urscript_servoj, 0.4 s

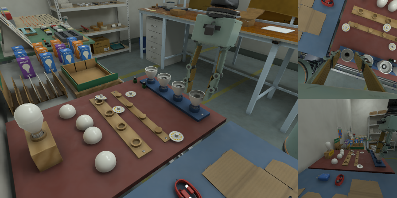R joints 62 24 140 49 17 -119, 338 -409 100, 23 4 -97, 17 -99 0, 64. Torso joints 115. Base. Camera 813 -87 436, -51 -65 -57, -79 61 0
servoj([1.0742, 0.4200, 2.4402, 0.8575, 0.3010, -2.0707])
rq_move(163)
set_torso([0.115])
set_base([0.000, 0.000, 0.0000])

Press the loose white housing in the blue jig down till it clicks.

servoj([0.9721, 0.4049, 2.3897, 0.2564, 0.3167, -1.3876])
